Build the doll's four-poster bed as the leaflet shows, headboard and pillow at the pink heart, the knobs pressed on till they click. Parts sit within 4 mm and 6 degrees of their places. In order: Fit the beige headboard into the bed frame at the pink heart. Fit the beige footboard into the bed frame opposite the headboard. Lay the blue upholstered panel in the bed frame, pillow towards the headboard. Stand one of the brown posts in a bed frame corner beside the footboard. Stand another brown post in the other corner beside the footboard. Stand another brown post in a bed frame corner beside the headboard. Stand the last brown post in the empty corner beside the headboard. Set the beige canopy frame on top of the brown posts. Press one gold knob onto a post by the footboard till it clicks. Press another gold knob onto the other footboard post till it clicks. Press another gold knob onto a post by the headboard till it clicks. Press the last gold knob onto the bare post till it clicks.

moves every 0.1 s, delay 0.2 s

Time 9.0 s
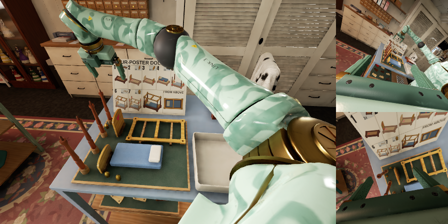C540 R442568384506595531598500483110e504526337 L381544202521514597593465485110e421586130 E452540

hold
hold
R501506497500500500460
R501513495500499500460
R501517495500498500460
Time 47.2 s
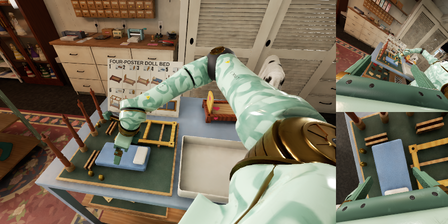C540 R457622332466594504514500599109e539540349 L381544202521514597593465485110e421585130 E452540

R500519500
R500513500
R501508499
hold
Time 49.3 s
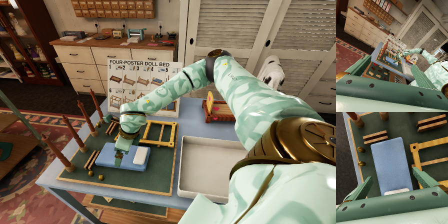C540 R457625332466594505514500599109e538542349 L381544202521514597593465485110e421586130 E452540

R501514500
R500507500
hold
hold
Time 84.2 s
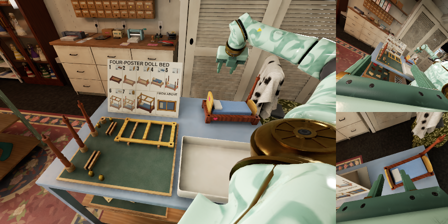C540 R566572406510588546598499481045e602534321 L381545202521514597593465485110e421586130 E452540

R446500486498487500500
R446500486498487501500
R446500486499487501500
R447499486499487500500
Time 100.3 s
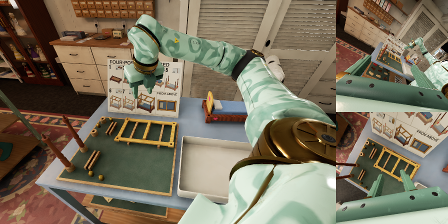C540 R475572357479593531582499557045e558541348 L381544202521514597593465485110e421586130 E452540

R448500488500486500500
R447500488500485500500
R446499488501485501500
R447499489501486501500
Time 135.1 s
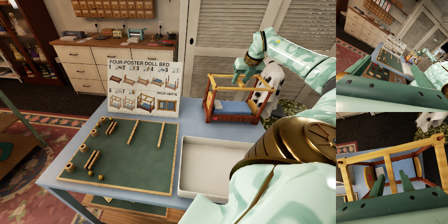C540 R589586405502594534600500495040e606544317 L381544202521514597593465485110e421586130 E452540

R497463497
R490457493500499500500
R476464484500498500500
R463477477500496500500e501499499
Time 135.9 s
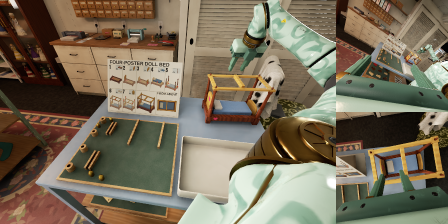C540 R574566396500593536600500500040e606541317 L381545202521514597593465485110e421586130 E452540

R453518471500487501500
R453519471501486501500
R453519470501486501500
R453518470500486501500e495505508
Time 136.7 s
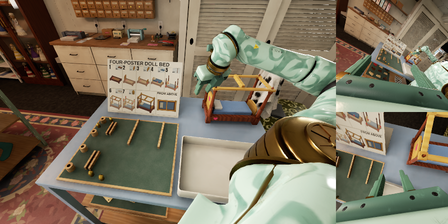C540 R534580371486592536593500538040e604543319 L381545202521514597593465485110e421586130 E452540

R453518469501486501500
R453518469500486501500
R453519469500486501500
R453519469500486501500
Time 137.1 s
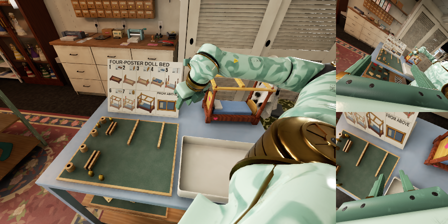C540 R514588358479592534584499555040e596542328 L381544202521514597593465485110e421586130 E452540

R453518469500486502500
R453518469500486502500e457500524
R454518469501487501500e451502522
R454517469501487501500e449505519
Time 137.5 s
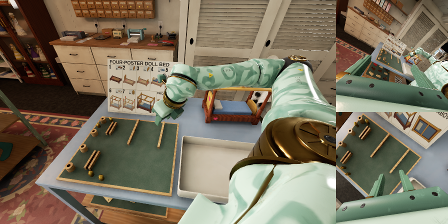C540 R494596346472591529571500571040e581543339 L381544202521514597593465485110e421586130 E452540

R454518469500486501500e450508515
R454518469500486502500e447509510
R454518469500487502500
R455518469500488501500
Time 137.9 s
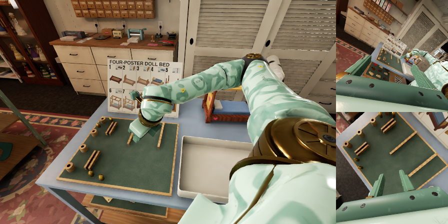C540 R476603334466591525558499582040e559544348 L381545202521514597593465485110e421586130 E452540

R455518469500489501500
R456519470500492501500
R459521472500495501500
R466521477500497501500
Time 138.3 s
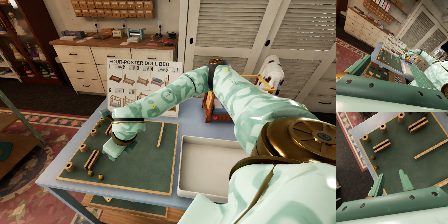C540 R454611320461590517540500592040e536549349 L381544202521514597593465485110e421586130 E452540

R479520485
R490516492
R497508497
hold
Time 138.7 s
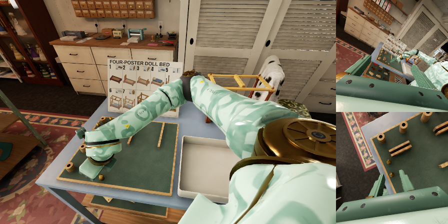C540 R440620311460590515536500593040e519556344 L381544202521514597593465485110e421586130 E452540

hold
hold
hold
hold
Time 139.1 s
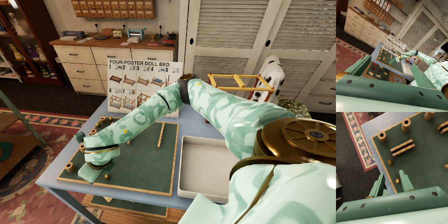C540 R439622310459590515536500593040e518558344 L381544202521514597593465485110e421586130 E452540

R503507500e501500500
R505515500
R504518501
R503519500
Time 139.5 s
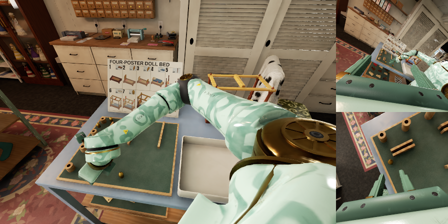C540 R440624310459590515536500593040e518558344 L381544202521514597593465485110e421586130 E452540

R501517500
R501513500
R501506500
hold
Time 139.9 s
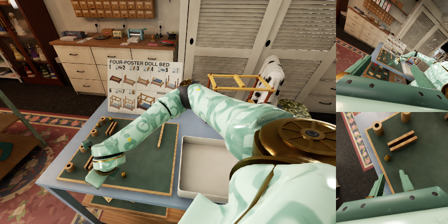C540 R441631310459590515536500593040e519562343 L381545202521514597593465485110e421586130 E452540

R500500500
hold
hold
hold
R500494500
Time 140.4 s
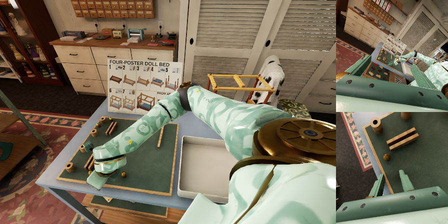C540 R441634310459590515536500593040e519564343 L381545202521514597593465485110e421586130 E452540

R500487500
R501480500
R501477499
R500481499
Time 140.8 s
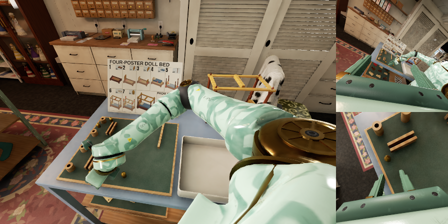C540 R441630310459590515536500593040e519562343 L381545202521514597593465485110e421586130 E452540

R500487500
R500493500
R500497500
hold
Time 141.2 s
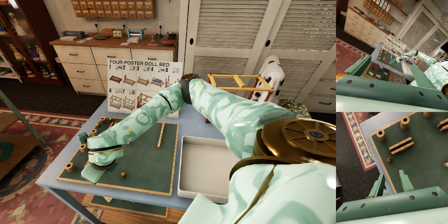C540 R441623310459590515536500593040e519558344 L381545202521514597593465485110e421586130 E452540

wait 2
R507498501
R514496503501499500500
R519497504501497500500
R521499503500493500500
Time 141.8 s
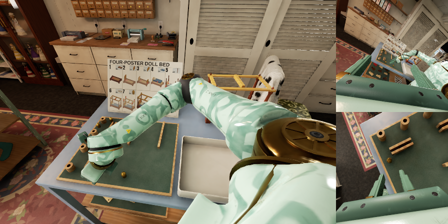C540 R442622310459590515536500593040e520557345 L381545202521514597593465485110e421586130 E452540

R519500502500489500500
R516500502500487499500
R516500502500487499500
R516500502500490499500
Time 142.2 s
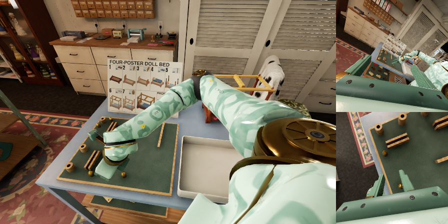C540 R450622312458590512526499597040e530556347 L381545202521514597593465485110e421586130 E452540

R515502502500494499500
R513503502e511497501
R507503501e506498501
Re501500500
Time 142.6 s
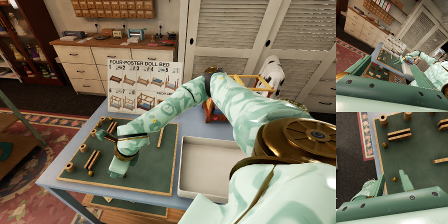C540 R456622313458590506511499599040e538554348 L381545202521514597593465485110e421586130 E452540

hold
R500499500
hold
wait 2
R503507499
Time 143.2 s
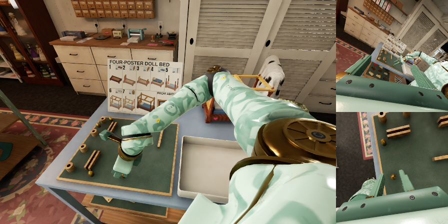C540 R458623313458591505511499599040e540554348 L381544202521514597593465485110e421586130 E452540

R505515498499500501500
R504519499
R502519500
R501517500
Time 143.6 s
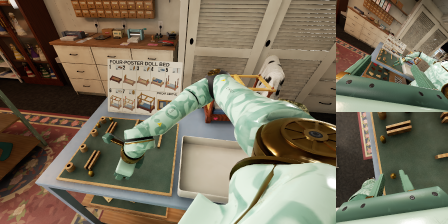C540 R459627312457590505511500599040e540556348 L381544202521514597593465485110e421586130 E452540

R501513500
R500507499
hold
hold
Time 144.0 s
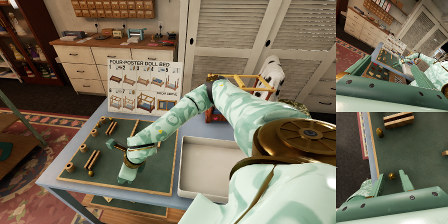C540 R460633312457590505511500599040e541560347 L381544202521514597593465485110e421586130 E452540

hold
R501499500500500500460
hold
hold
hold
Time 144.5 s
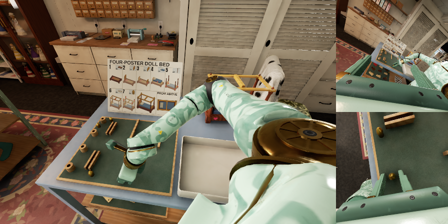C540 R460634312457590505511500599020e540561347 L381544202521514597593465485110e421586130 E452540

R500495500
R500487500
R500478501e500485503
R501470500
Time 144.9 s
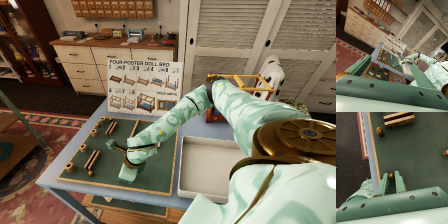C540 R460633312457590505511500599017e541560347 L381544202521514597593465485110e421586130 E452540

R503462503500501500500
R507454509500502500500
R512452516500504499500
R517454522500506499500
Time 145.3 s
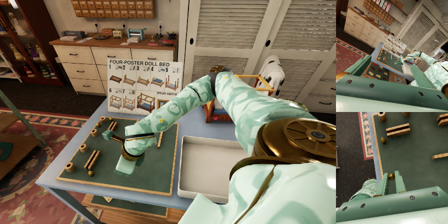C540 R460620313457590505512500599017e543553349 L381544202521514597593465485110e421586130 E452540

R521460529500509500500
R525467536500513500500
R529474541500516500500
R531480544500517499500
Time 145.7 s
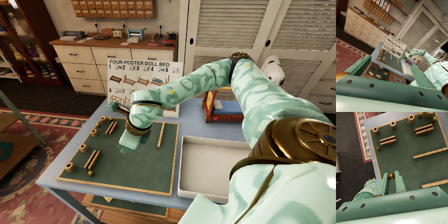C540 R467601322458590509521500598017e555543348 L381544202521514597593465485110e421586130 E452540

R533485546500517499500
R533489546500517500500
R534490546500518500500
R536490545501518500500
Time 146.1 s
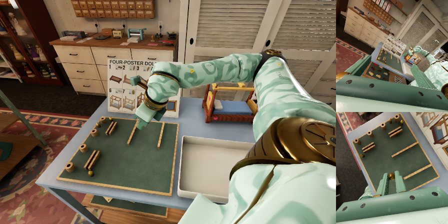C540 R480591341461590518543500590017e572541343 L381544202521514597593465485110e421586130 E452540

R537491543501518499500
R538491542500517499500
R539490542500517500500
R541491540500518500500
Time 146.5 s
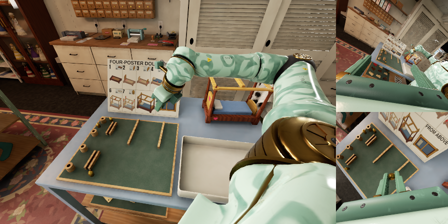C540 R495587360467590528565500576017e585541337 L381544202521514597593465485110e421586130 E452540

R542491538501518500500
R543490537500517499500
R544490536500517499500e511503492
R546491534500518499500e509505492 Le499501501
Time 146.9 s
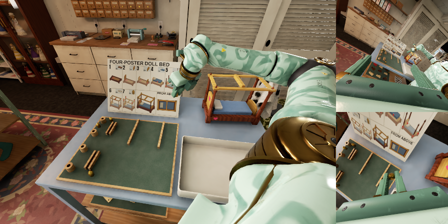C540 R512583377475590535582501557017e593542331 L381544202521514597593465485110e421586130 E452540

R547490532501518500500
R548489529501517500500
R550490527500517499500
R550491525500517499500
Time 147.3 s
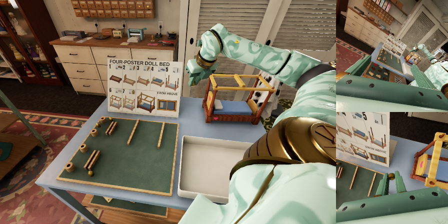C540 R529579390484591539593501537017e597543327 L381544202521514597593465485110e421586130 E452540

R552491523500518499500
R553490520501518499500
R554490518501518500500e504502497
R554491515500517500500e502502499
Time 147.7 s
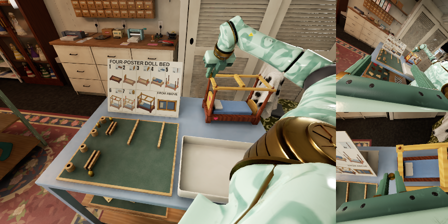C540 R554575402496591542600501509017e600542324 L381544202521514597593465485110e421586130 E452540

R555491514500517499500e501501499
R555491513500518499500
R555491512500517499500
R555490512500516499500
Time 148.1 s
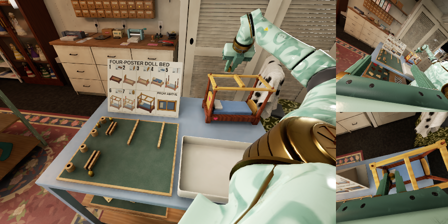C540 R577571409506591542599501483017e601543323 L381544202521514597593465485110e421586131 E452540

R555492512501514499500
R554495513501511499500
R551503512501508499500
R545514510500505498500
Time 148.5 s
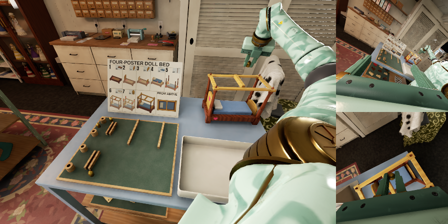C540 R601567414516591539592501461017e599541325 L381544202521514597593465485110e421586131 E452540

R533519508
R516520505501501499500
R506514502
R502506500
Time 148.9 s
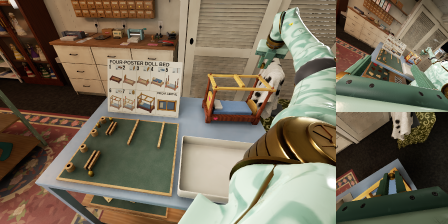C540 R620572418519591537588500453017e594540329 L381544202521514597593465485110e421586131 E452540

hold
hold
hold
hold
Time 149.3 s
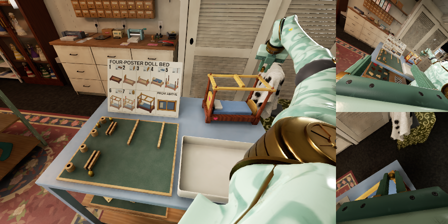C540 R621576419520590538588500453017e595541329 L381544202521514597593465485110e421586131 E452540

hold
hold
R499500500
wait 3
R500500500
R499502500
R499504501499500500500
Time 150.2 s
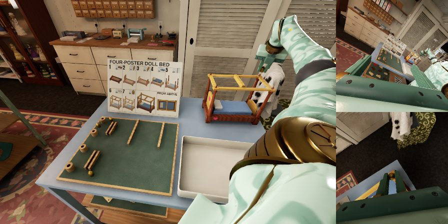C540 R621576419520590538588500453017e595541329 L381544202521514597593465485110e421586131 E452540

R500505500
R500505500
R501505499
R500505499
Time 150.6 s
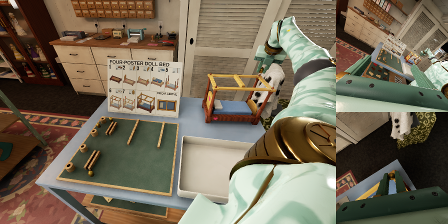C540 R621578419520591537588500453017e595541329 L381544202521514597593465485110e421586131 E452540

R500505500
R500505500
R500505500
R500505500
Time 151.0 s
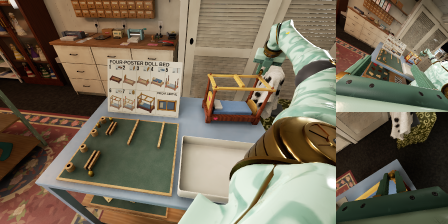C540 R621580419520591537588500453017e595541329 L381544202521514597593465485110e421586131 E452540

R500505500
R501507499
R501509500
R502511501499500500500
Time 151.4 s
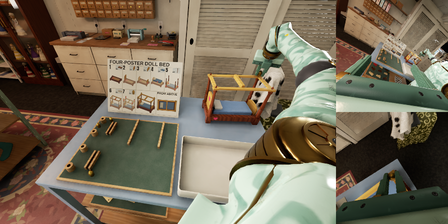C540 R621582419520590538588500453017e596541329 L381545202521514597593465485110e421586131 E452540

R501502502500500500500
R502502501
R502502501499500500500
hold
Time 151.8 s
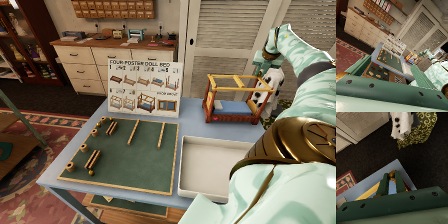C540 R621582419520590538588500453017e597541328 L381545202521514597593465485110e421586131 E452540

hold
hold
R501500500500500500500
hold
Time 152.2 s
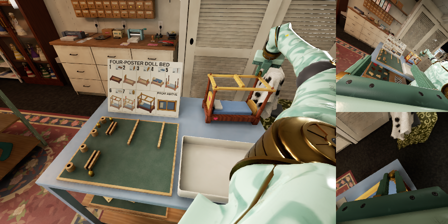C540 R621582419520590538588500453017e596541328 L381544202521514597593465485110e421586131 E452540

hold
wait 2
R500500500500500500523
hold
hold
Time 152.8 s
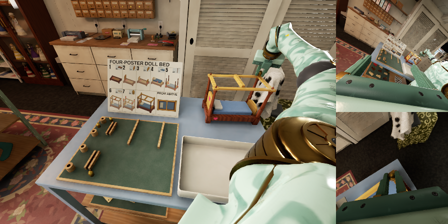C540 R621582419520590538588500453017e596541328 L381544202521514597593465485110e421586131 E452540

hold
R501496500
R501487499
R498475497499500499500
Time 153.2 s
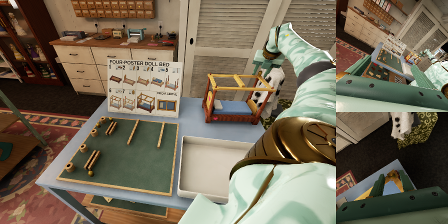C540 R621582419520590538588500453040e596541328 L381544202521514597593465485110e421586131 E452540

R492463495
R481463490500500500500
R466474482500499500500
R456488476500496500500
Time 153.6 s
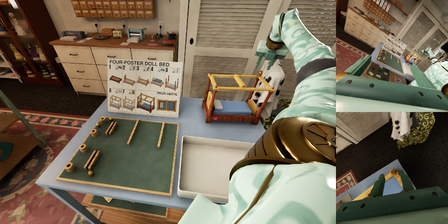C540 R618570417520591537588500453040e595540329 L381544202521514597593465485110e421586131 E452540

R452499474499494500500
R450506473498492501500
R449508473498489501500
R449509472499487501500
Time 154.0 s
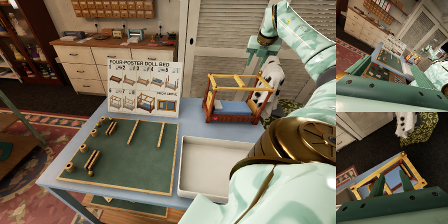C540 R599565408518590539591499459040e603540321 L381544202521514597593465485110e421586131 E452540

R449509472499486501500e506505492
R449509472498486501500e503506496
R449509473498485501500
R449509472498485501500
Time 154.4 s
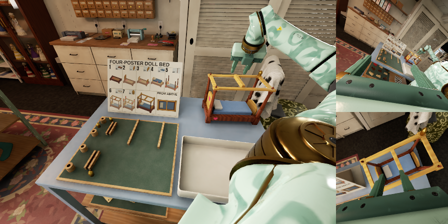C540 R578569396511591541597499477040e607541315 L381544202521514597593465485110e421586131 E452540

R450508472498486501500
R449508472498486501500
R449509472498485501500e492503511
R449509472499485500500e488503515
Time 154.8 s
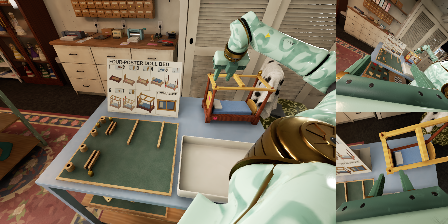C540 R556572385502591541600499497040e607542316 L381544202521514597593465485110e421586131 E452540

R449509472499485500500
R449509472498486501500
R449509471498486501500
R449508471499485500500
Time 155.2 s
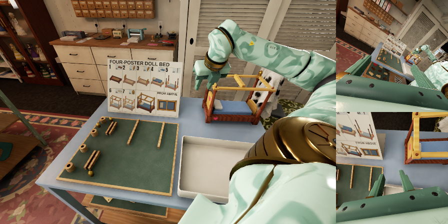C540 R534576373493592539598499519040e602542321 L381544202521514597593465485110e421586131 E452540

R450508471499485500500
R450508471499486500500
R449508472499486500500
R450508472498485500500
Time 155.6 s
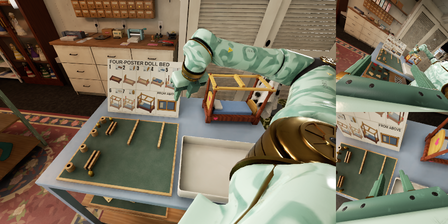C540 R512579361486592536592499539040e593541331 L381544202521514597593465485110e421586131 E452540

R450508471498485501500e459495522
R450508471499486501500e457494520
R450507471500486500500e452495518
R450508471499486500500
